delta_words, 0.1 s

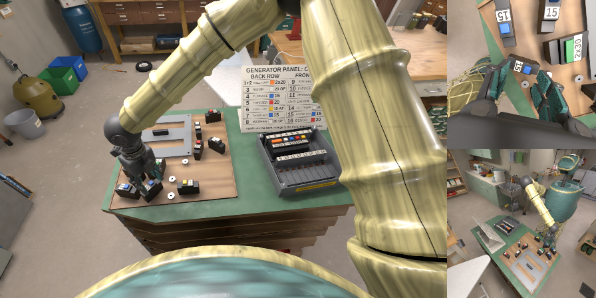R -248 576 375, 0 100 0, 57 0 82, 54. Base. Head -1 48. Camera 1565, 0 74 67, 100 0 0

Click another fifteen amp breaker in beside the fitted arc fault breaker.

R right 1 down 22 near 2 tipaway 0 B500500500
